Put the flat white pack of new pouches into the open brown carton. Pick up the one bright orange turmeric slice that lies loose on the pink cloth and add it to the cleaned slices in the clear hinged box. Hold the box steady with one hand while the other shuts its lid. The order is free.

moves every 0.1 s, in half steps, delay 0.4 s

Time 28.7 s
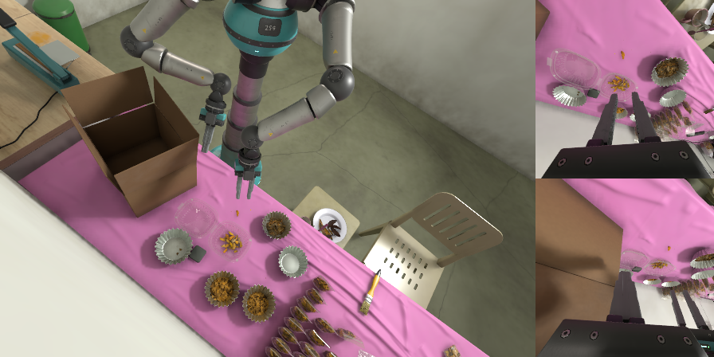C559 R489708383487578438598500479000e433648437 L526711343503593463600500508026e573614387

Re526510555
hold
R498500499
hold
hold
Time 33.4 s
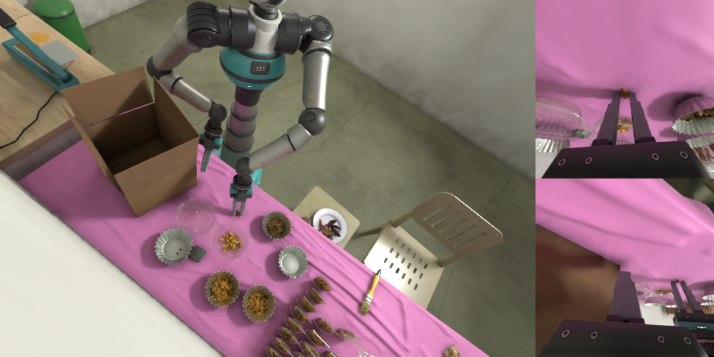C559 R489743383487577438598500479000e440687456 L527754344503593463600500507015e572656389

hold
L500502500
hold
L500496500
L500486500
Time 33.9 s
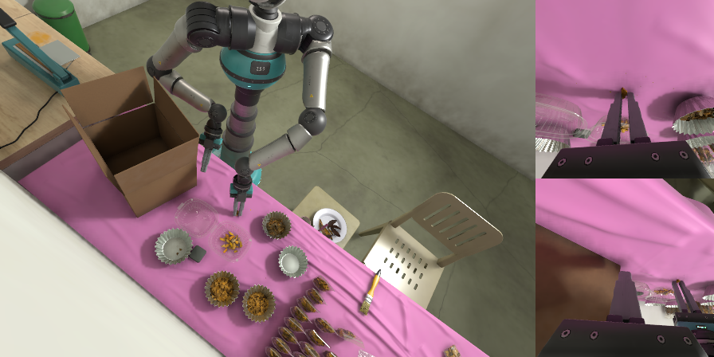C559 R489743383487577438598500479000e440687456 L527754344503593462600500507010e572656389

L501472498
L502462501
L502462501
L500470500
L500480500
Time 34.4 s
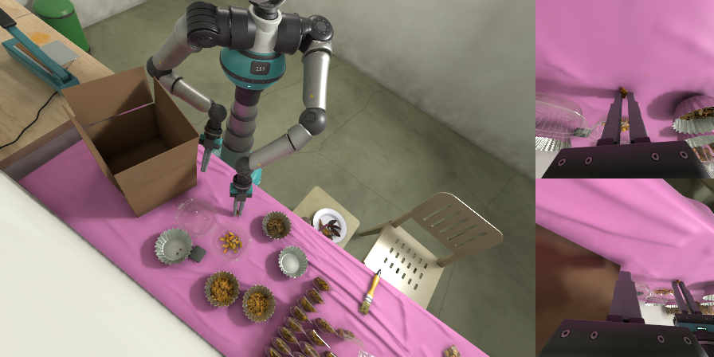C559 R489743383487577438598500479000e440687456 L527752344502593463600500507010e573654389

hold
hold
hold
L499488490500502500500
L497474479499504502500
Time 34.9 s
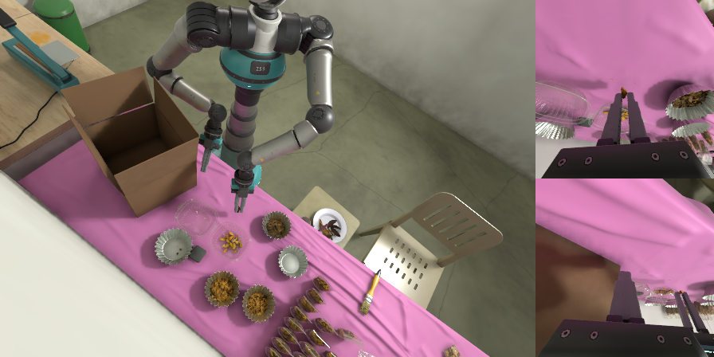C559 R489743383487577438598500479000e440687456 L527744344502593462600500507010e576649387

L496472462494514501500
L494482451490524501500
L493494448486530500500
L494504451484532502500
L494510453484532502500
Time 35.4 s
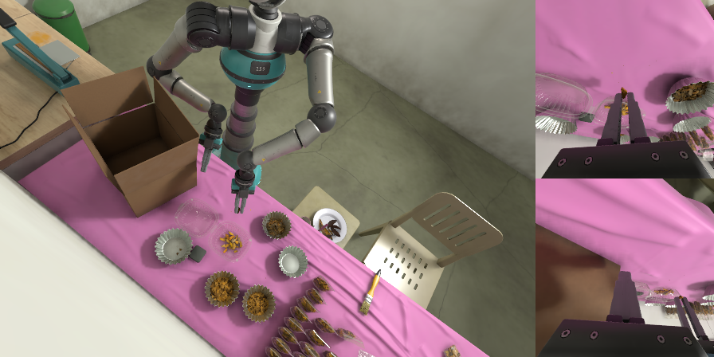C559 R489743383487577438598500479000e440687456 L526741339500592461600501502010e577647387

L493512452487530501500
L491518451490522501500
L491526456494512501500
L494532470
L495528485499502502514
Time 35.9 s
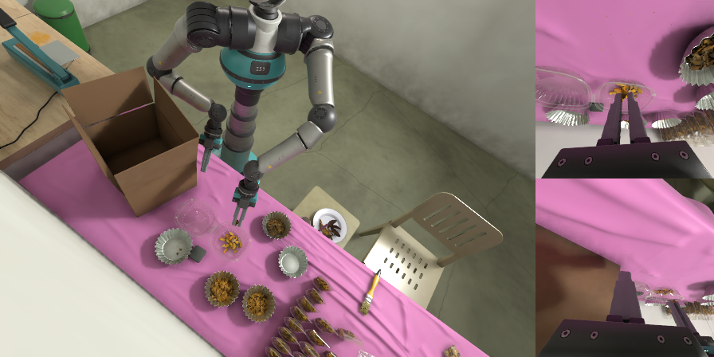C559 R489743383487577438598500479000e440687456 L524742325486586451596500472010e576649387

L499516494
L501506498
hold
hold
hold
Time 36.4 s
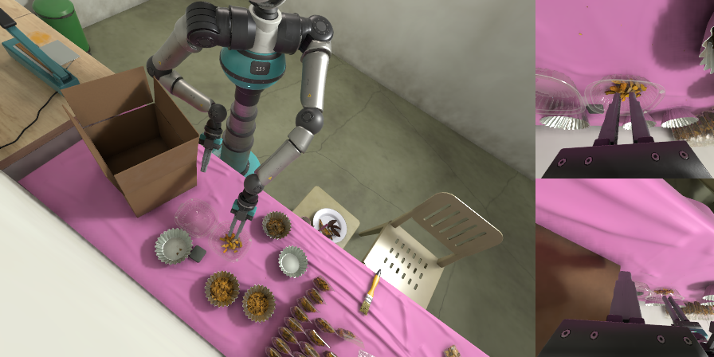C559 R489743383487577438598500479000e440687456 L523748319483585450595501468024e569656390

L501482503
L503466507499502497504
L508464510497516491500
L510470511494536484500
L513484509490552479500e535484497
L515494507489562474500e532494502
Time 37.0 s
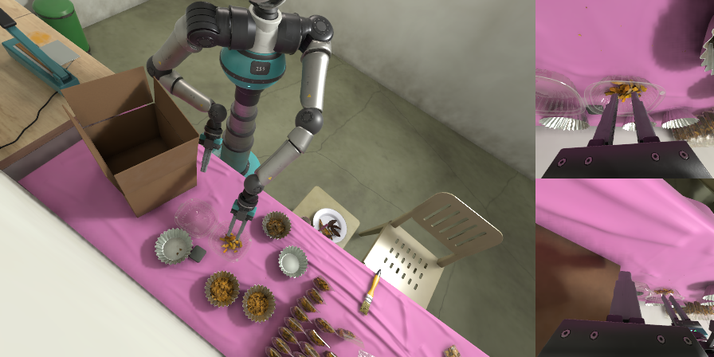C559 R489743383487577438598500479000e440687456 L523746320483585450595500468024e572654389

L515502510488566471500e527496503
L515500507488568471500e522492502
L515500507487568472500e522496502
L515500507487570472500e523500505
L515502510486570470500e518496505
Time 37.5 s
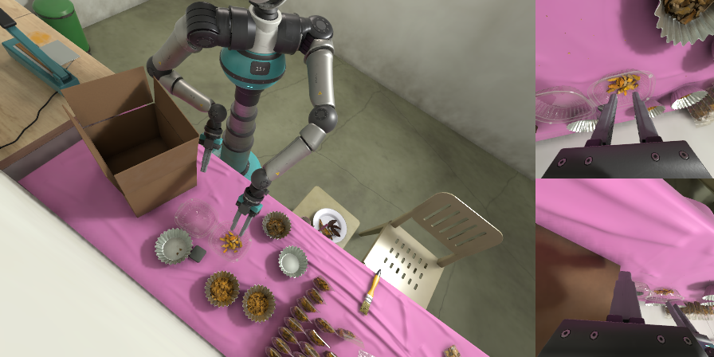C559 R489743383487577438598500479000e440687456 L526741322478584451572481434028e580649388

L515502510486568470500e515496503
L515500510488568471500e512494500
L515500510487568472500e508492498
L515500507487560475500
L515502507491552477500
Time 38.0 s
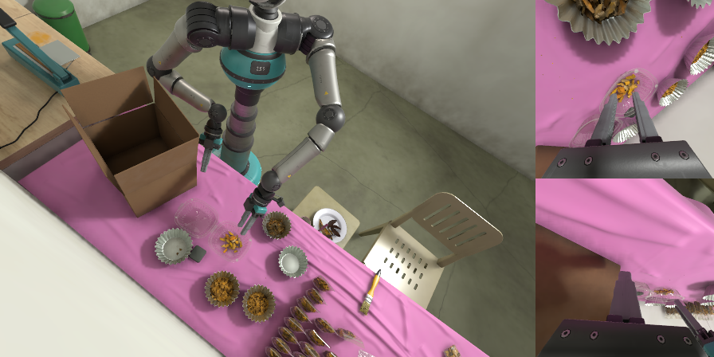C559 R489743383487577438598500479000e440687456 L530741324471586458512459409028e585648388

L511502505492538483500
L507502504495526490500
L502500501499514494500
L500500500499504497500
hold
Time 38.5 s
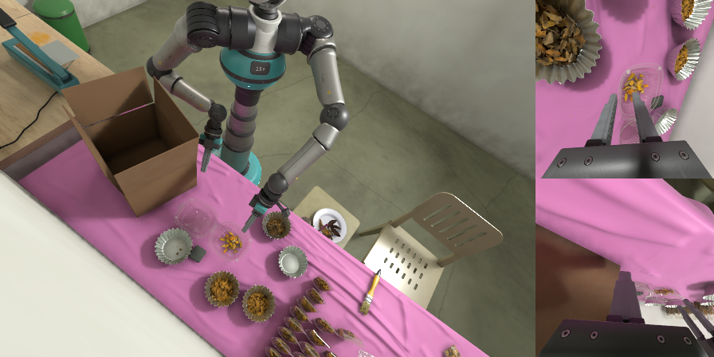C559 R489743383487577438598500479000e440687456 L534741326470589465456454423028e587647389

hold
L496510495
L493520493
L491528492499500502500
L490528489499500502500
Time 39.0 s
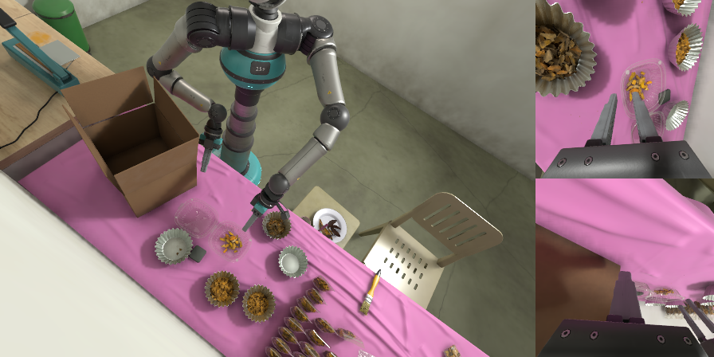C559 R489743383487577438598500479000e440687456 L535741327470589466448455428028e587647389

L491528492
L493524493
L496514495
hold
L498500499
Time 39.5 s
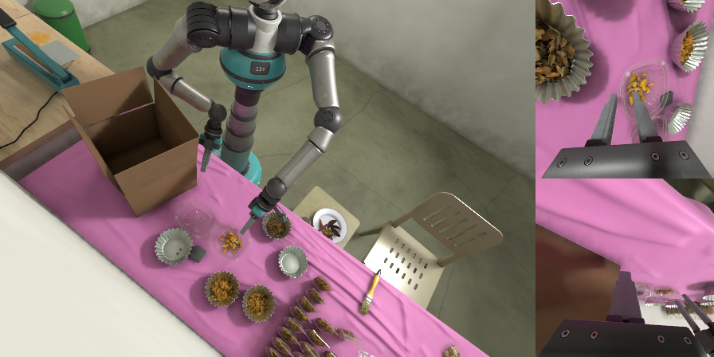C559 R489743383487577438598500479000e440687456 L533747325470589466448455428028e582654390

L498500499500500500497
hold
L500500500500500500497
hold
L500498500500500500497
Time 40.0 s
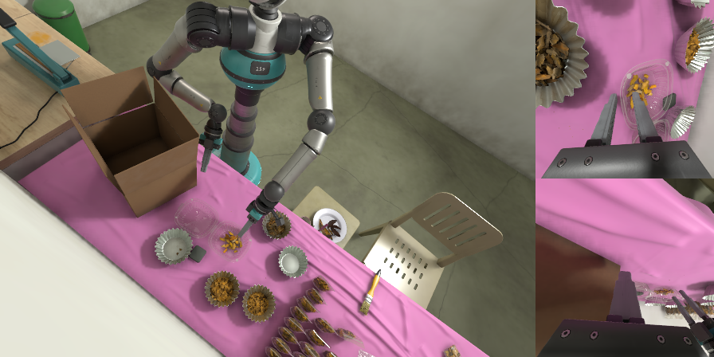C559 R489743383487577438598500479000e440687456 L532750324470589466448455428028e580657390

hold
L503500499500500500497
hold
L500500500500500500497
hold
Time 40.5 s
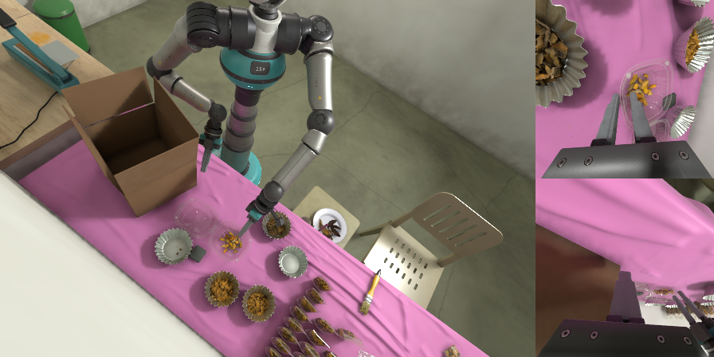C559 R489743383487577438598500479000e440687456 L532750324470589466448455428019e580656390

L500500500500500500497
hold
L500500500500500500497
hold
hold
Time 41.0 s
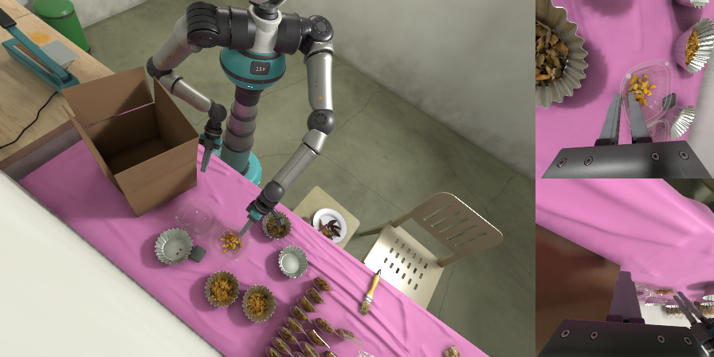C559 R489743383487577438598500479000e440687456 L532750324470589466448455428010e580657390

hold
R501500498 L501500503500500500497
R509502494499506502500 L508500513500504500500
R518506488495516504500 L518500524499506502500
R526508479492522505500 L527500532499510502508
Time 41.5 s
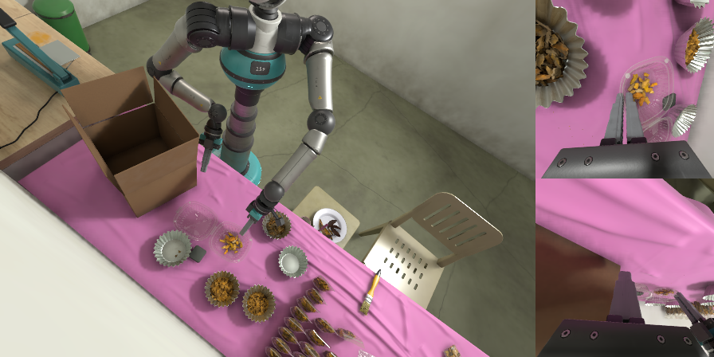C559 R489743383487577438598500479000e440687456 L532750324470589466448455428004e580657390

R531510475491526503500 L530502538500510500500e544480505
R532510473490528505500 L526500534500510500500e535480501
R535510475490530505500 L522500529502508501500e530488505
R535508475490528505500 L511500517e518496505
R534508474491526503500 L503500507500502500508
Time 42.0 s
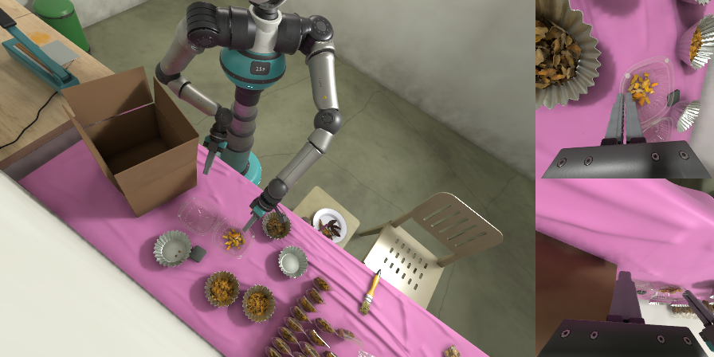C559 R493744380477574437594501467000e454694455 L536750329467589467444454431004e589653391

R526508479492522502500
R520506484493518503500
R512502493
hold
hold
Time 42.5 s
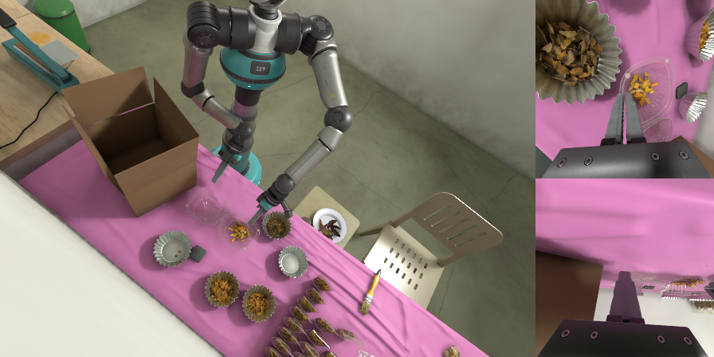C559 R502747373458567439583501444000e475701450 L540750334466589469441454434004e593651392

hold
R495510490501502498500
R488518478503504495500
R485520471503504495500
R487518472505502496500
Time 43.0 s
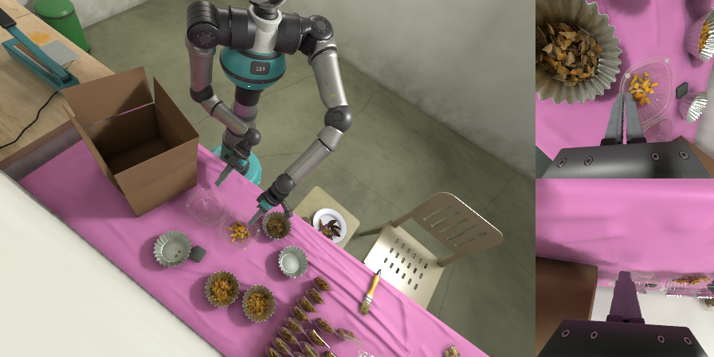C559 R504747371454565440579501439000e479701448 L540750334466589469441454433004e593652392

R486514477
R487506480501500498500
R489500483
R491494485
R494482491
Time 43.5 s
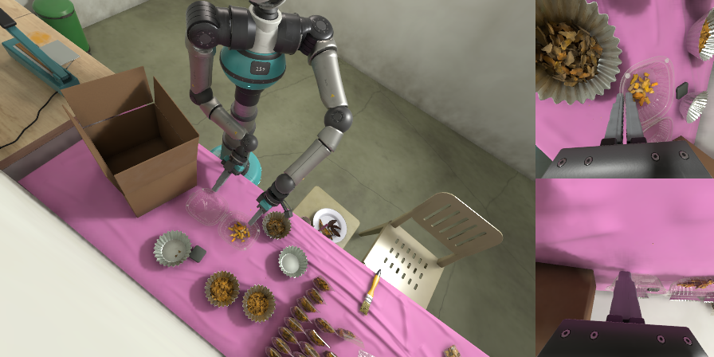C559 R501752365454569443578500437000e479701444 L540750334466589469441454434004e593652392

R495466497
R499452497e492498497
R504442493500498500500e495500492
R512440489499494502500e500500488
R517442485499490502500
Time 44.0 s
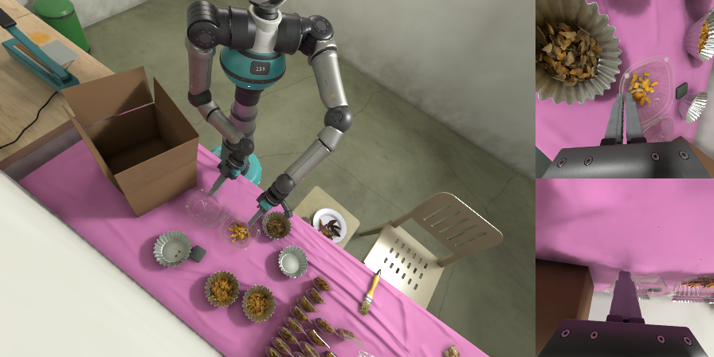C559 R499749362455569444578500437000e478701443 L540750334466589469442454433004e593652392

R526446479496486502500
R532452476496484502500
R540456471496484502500
R541464470496484502500
R546472466497484501500
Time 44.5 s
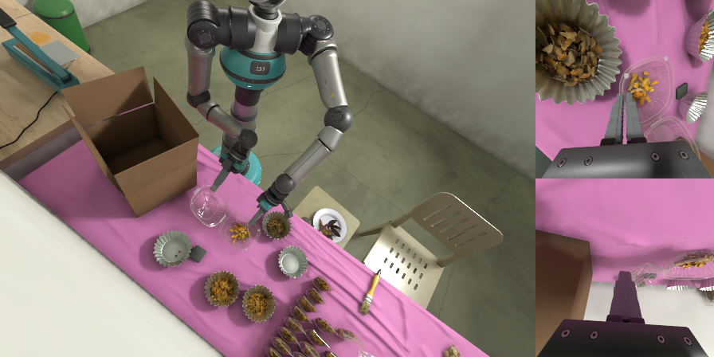C559 R501734359457568441581500442000e478701440 L540750334466589469441454433004e593651392

R550482463497482501500
R552492460496482502500 L500500500500500500508
R551500462496484502500
R544508469497488501500e515494469
R532510476499490502500e508496477
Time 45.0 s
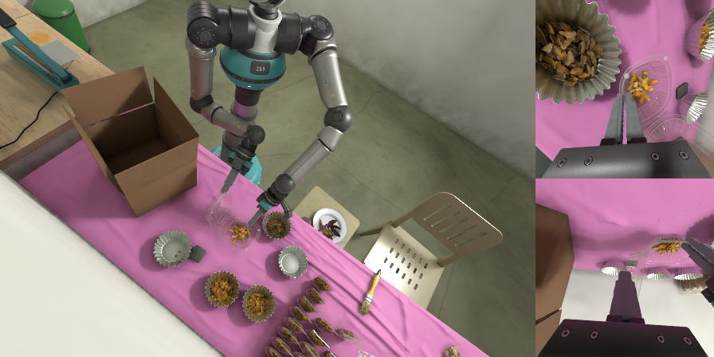C559 R513724351466566433589499454000e483701432 L540750334466589469441454433005e593651392

R517506485500494500500
hold
hold
hold
R487492501500496500500 L502502501500502500512
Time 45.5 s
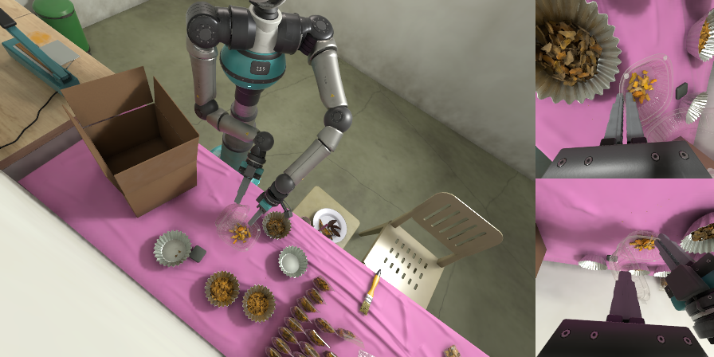C559 R524725343473563427594500466000e487700426 L540749334466589469442454433005e592651392

R477484502500492500500 L503500502
R475480498506488499500 L506488506e515492503
R483484489514484500500 L509472508500498500500e529486507
R497492475522482500500 L508472510503488507500
R511502464527480499500 L506478509506474516505
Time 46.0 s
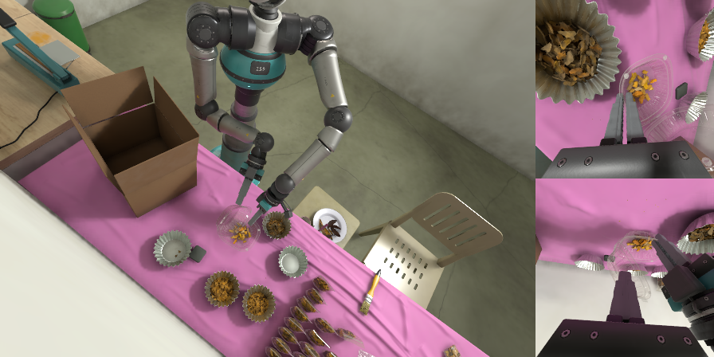C559 R522723343476564427595500469000e483700427 L540750335466589469441454433016e593652392

R520506458529480495500 L502490511510460525500
R523506460531482496500 L498500511513448532504
R522506462531482496500 L495506511515442536500
R522506462528482497500 L495504511515440539503
R521504461528482497500 L498504511515438539500
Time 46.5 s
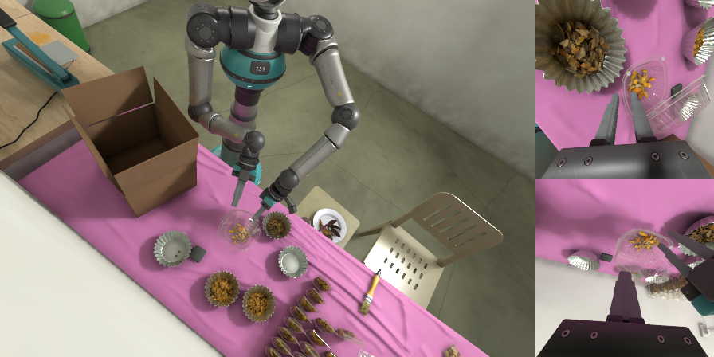C559 R522722336489578438599502485000e482697417 L542744337462586466459452423022e601650395

R521502464528482497500 L498504511515438539504
R517502470525484497500 L497504508515438539500
R511502479518488498500 L500504507515438539504
R506500487508494498500 L502504508517438537500
R502500497503498499500 L502502508515440536503
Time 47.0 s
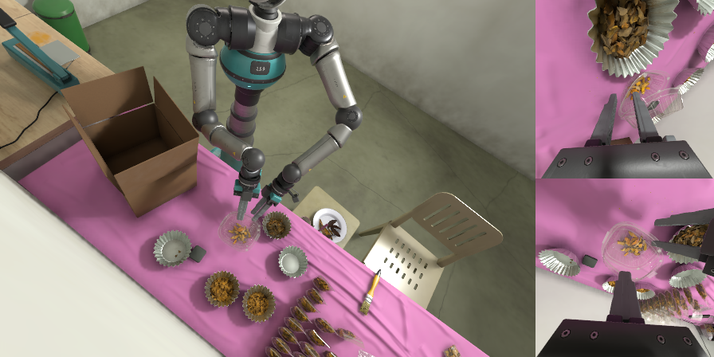C559 R528723326500592460600502503000e489688401 L541745340456578455522461411033e609663407

L503502507513446532500
R500500500 L503504507510454528500
L501502503507466522500
L499502502505478515500
L499500502503488507500
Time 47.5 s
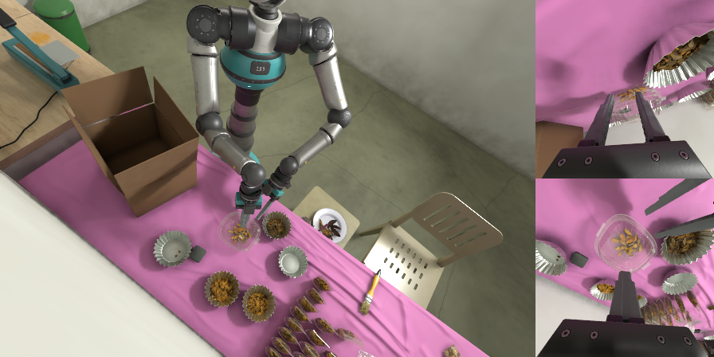C559 R529724323503595469600500509000e491684395 L541746343460572443571486431040e608680423

hold
L500500500
hold
L498502499
L494506491
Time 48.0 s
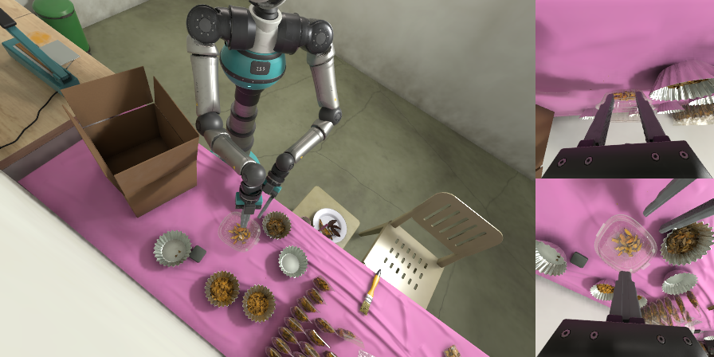C559 R529724323503595469600500508000e491684395 L541747343464570438587500450040e605685429

R501502498 L489512481
R506510494 L486514477500502500500
R515518491 L486512477
R522524488 L487508480
R523528486 L489506483
R523528486 L494504491
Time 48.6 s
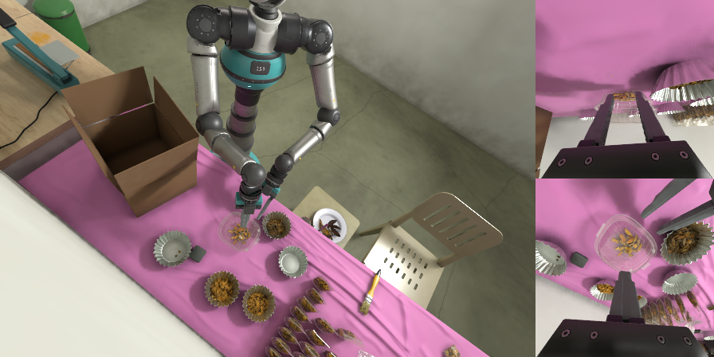C559 R530724322503595469600500508000e492684395 L540749341464569438586500450040e602686426

R523526486 L498500496
R517522489
R508520495
R503516499
R500514500
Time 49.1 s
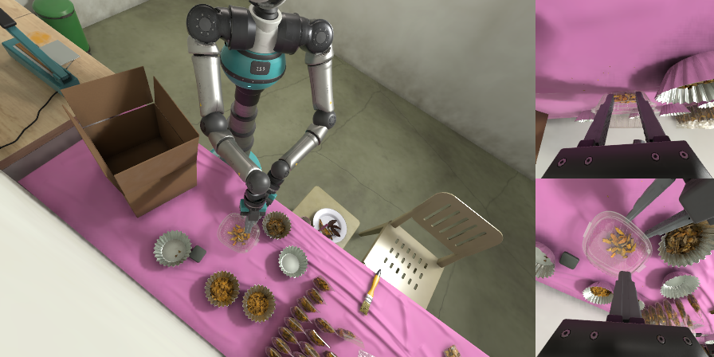C559 R535731319502595469600500508000e497681393 L537751337463570438586500449040e599686423

R500514500
R500516500 L499500497
R499518502
R497522501
hold
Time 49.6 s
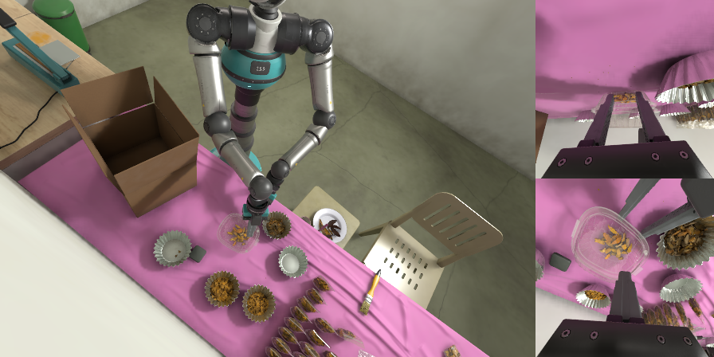C559 R537735318503595469600500508000e498680393 L537750337463569438586500449040e599686423

L499502497
hold
hold
hold
hold
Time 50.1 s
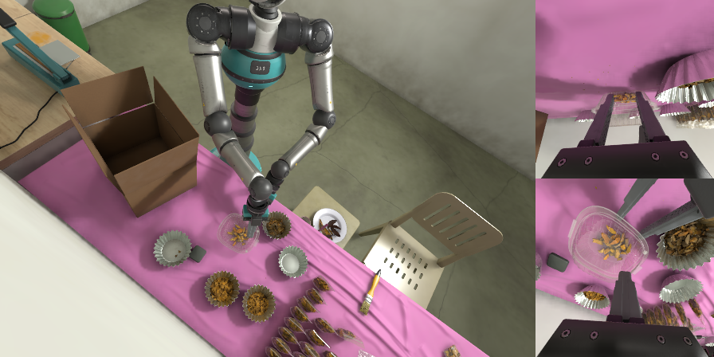C559 R537737318503595468600500508000e498680393 L537751337463570438586500449040e598686423

L499500497
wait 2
R496498502 L499500497
R496480502503500499525 L501498498
R497448501 L508494513
R500424500500500500540 L518488531500500500516
R500418500500500500540 L525464542
R500422500502500501540 L528438545500500500531
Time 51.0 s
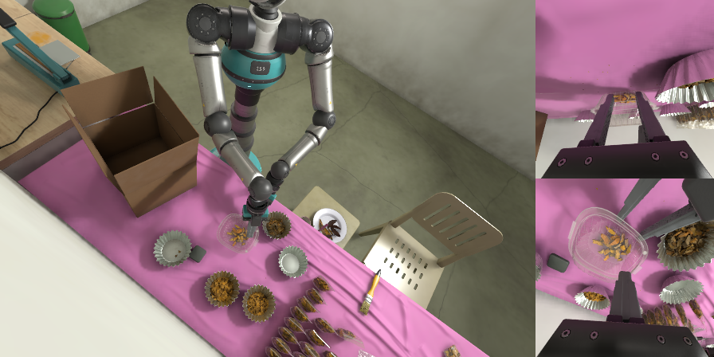C559 R537734318503595469600499509006e498681393 L537750336463569438586500449040e598686422

R499440502502500501540 L526422541
R502458501500500500540 L521422537500500500520e552470519
R500482500500500500534 L514438526
L508458517
R500500500 L505480508
